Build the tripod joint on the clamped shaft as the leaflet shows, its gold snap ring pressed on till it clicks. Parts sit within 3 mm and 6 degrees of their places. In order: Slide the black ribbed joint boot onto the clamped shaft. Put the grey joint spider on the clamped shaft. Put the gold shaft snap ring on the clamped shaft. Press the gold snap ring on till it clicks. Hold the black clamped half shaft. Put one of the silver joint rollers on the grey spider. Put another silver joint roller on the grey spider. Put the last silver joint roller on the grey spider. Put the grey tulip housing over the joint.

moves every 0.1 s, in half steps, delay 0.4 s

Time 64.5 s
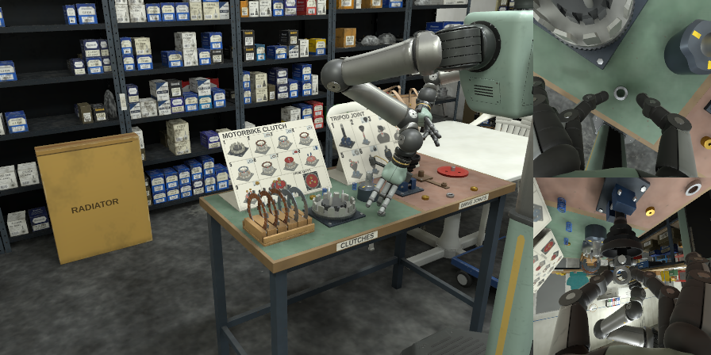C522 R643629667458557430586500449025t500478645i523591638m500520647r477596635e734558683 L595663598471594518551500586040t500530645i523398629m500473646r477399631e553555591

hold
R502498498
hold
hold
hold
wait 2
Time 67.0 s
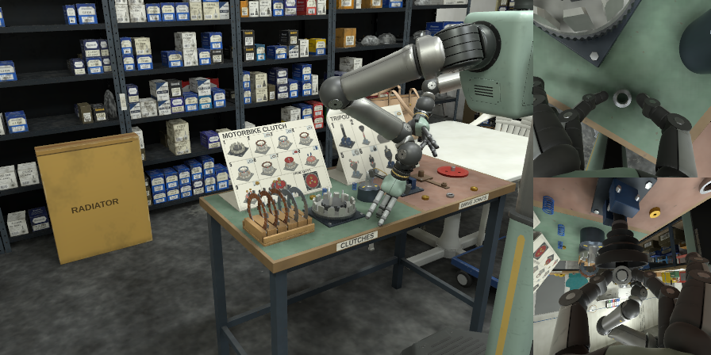C522 R639637660458557430586500449025t500478645i523591638m500520647r477596635e732563681 L595674598471594517552500586040t500530645i523398629m500472646r477400631e551567580

L502500498
hold
hold
Rt500502499m500496499 Lt500497500m500504500r500498498
Rt500499500m500499500 Lt500495500m500505500
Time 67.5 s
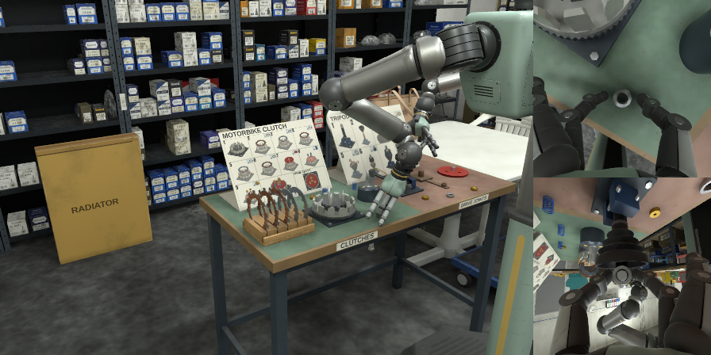C522 R639637660458557430586500449025t500478645i523591638m500520647r477596635e732563681 L595674598471594517551500586040t500530645i523398629m500472647r477400631e550568578

Rm500501500
Rt500499500 Lt500495500m500505500
Rt500499500m500501500 Lt500495500m500505500
Rt500498500m500501500 Lm500505500
Rt500495500i500501499m500505500 Lt500495500m500505500
Rt500493500i500506496m500507500r500503497 Lt500495500m500505500
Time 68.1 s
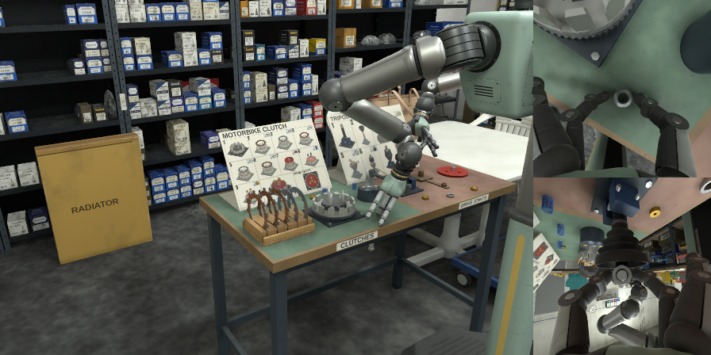C522 R638637659458557430586500449028t500477645i523591638m500522647r477596635e732563681 L594674597471594517552500586033t500526645i523398629m500475647r477400632e550568578

Ri500509493r500505496 Lt500501500m500502500
Ri500509493 Lt500498499i500502502m500506498r500498498
Ri500507495r500507494 Li500504503r500501500
Rr500504496 Lt500496499i500505504m500506498r500502501
R507498507i500502498 L502490500i500506505m500505499r500501501
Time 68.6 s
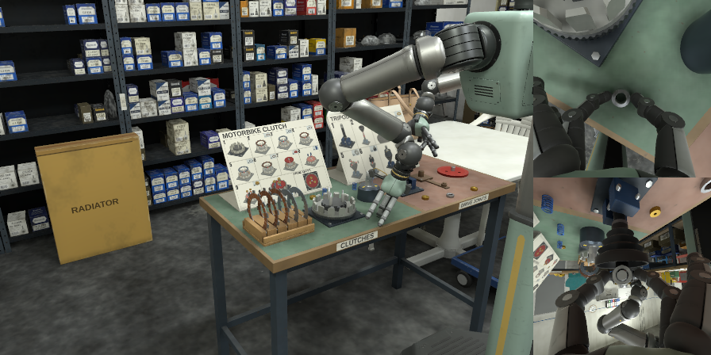C522 R638637659458557429586500449037t500472645i523593636m500527647r477596635e732564681 L594674597471594517552500586027t500521645i523398629m500477647r477400632e550568578

R517498524r500501499 L502474500501498496500r500499500
R534506530505504491500t500501500i500502498m500499500 L503456510500496486500i500504503
R550518516513512476500i500502498 L510440527500494472500i500505504r500499499
R557528491521518461500 L517432550500490456500r500502501
R551532461524522455500e534490498 L523438566497486444500r500503502
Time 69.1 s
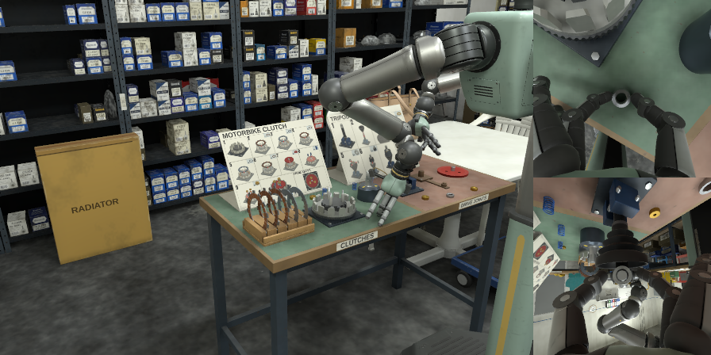C522 R640637662458557430586500449042t500469645i523599632m500529647r477602630e732563681 L595672598472594518551499586026t500522645i523403634m500478646r477404635e549566577

R544534448528526454500 L522446576496486438500
R537536445531530456500i500503498 L520450578494486434500r500504502
R536536447531532458500 L519454572490486435500
R537534447533532457500i500504496 L519454570486486435500
R537534447535534461500i500503497 L519458568484488436500
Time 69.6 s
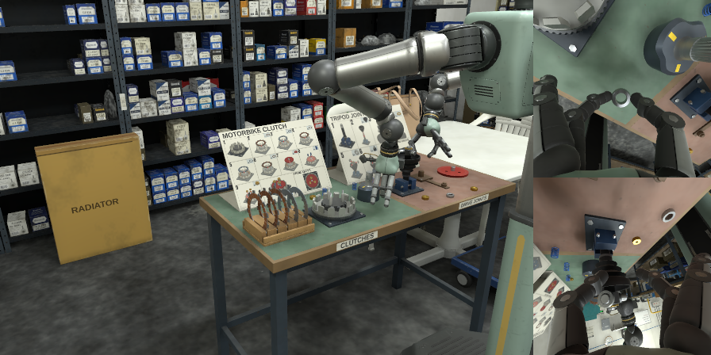C522 R652645659470578445575485436041t500470645i523598633m500528647r477603629e740560681 L599658609505599515539485591026t500521645i523408638m500478646r477406636e540553564

R539538441538536465500e420504506 L521458568482488436500
R539538441535532471500e400488509 L523458568478490438500
R537536445531528478500e391486502 L523454572476494439500
R533530455524522485500e402488494 L526454575476496443500
R526522468515514490500e429490493 L528454573479498450500
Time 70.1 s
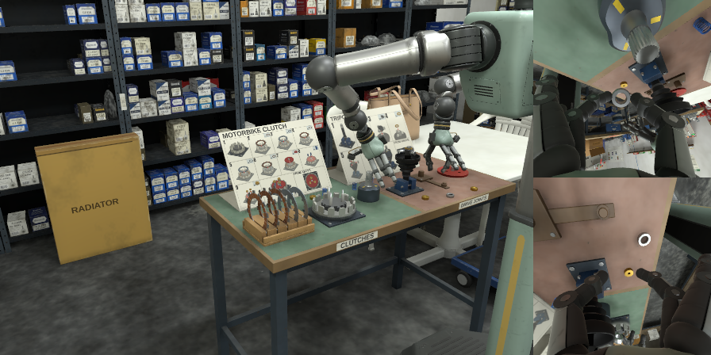C522 R663655645493597479545484412041t500470645i523602630m500528647r477602629e736563681 L605646629559580508514480597026t500521645i523408638m500478646r477410638e539550561

R518512480507508495500e455492494 L526460561483498464500
R509504491504504498500 L520472542489500477500
L513484521494500489500
L507492505499500496500
hold
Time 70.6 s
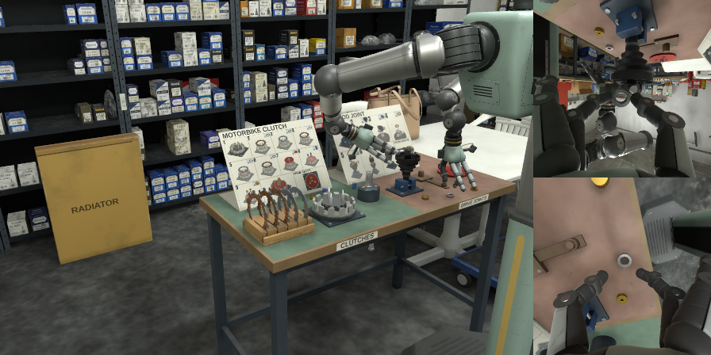C522 R672663634508600502525500403041t500470645i523602629m500528647r477602629e709560681 L613632650592539499502498600026t500521645i523408638m500478646r477410638e549558583

L500498498
hold
hold
hold
hold
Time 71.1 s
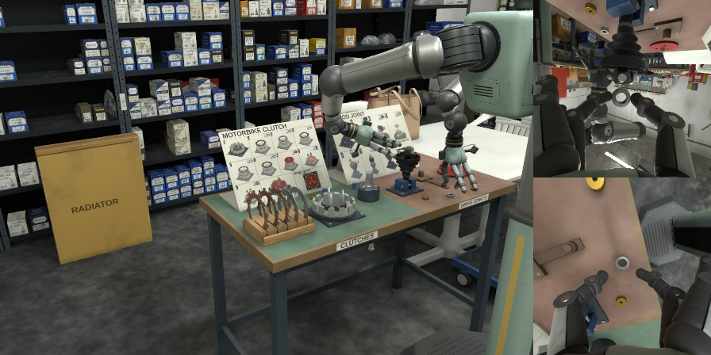C522 R672664633509600502524500403041t500470645i523602629m500528647r477602629e708560681 L614630653594534498502500600026t500521645i523408638m500478646r477410638e551559586

hold
R504518498 L508518499
R508536497 L514534498
R508544497 L520534499
R504538499 L522524499
R502530498 L522512497
R502518498 L520502497
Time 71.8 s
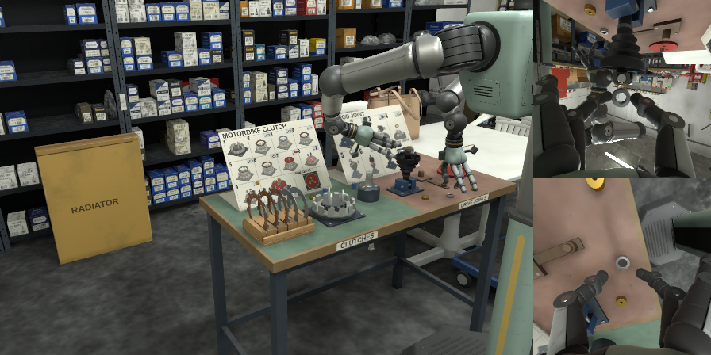C522 R672666633509600502524500403041t500470645i523602629m500528647r477602629e709563680 L615633653594534498502500600026t500521645i523408638m500478646r477410638e553561587

R500508498 L520500497
R500502500 L518498498
L518498500
L516498500
L512496498
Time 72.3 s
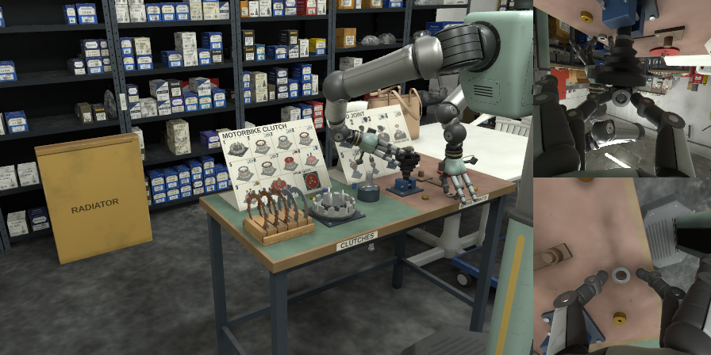C522 R673674633509600502525500403040t500470645i523602629m500528647r477602629e710567678 L620638653594534498502500600026t500521645i523408638m500478646r477410638e555564588

hold
L504498499
hold
hold
hold
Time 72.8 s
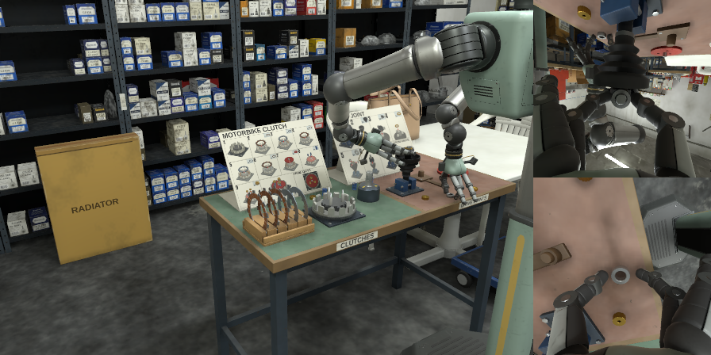C522 R673674633509600502525500403040t500470645i523602629m500528646r477602629e710567678 L623638653594534498502500600026t500521645i523408638m500478646r477410638e555565588

Rt500503499m500498500 Lt500498499m500504499
Rt500506500m500495500 Lt500499500m500501500
Lt500501500m500499500
Rt500505500
Rt500505500m500495500 Lt500502500m500499500
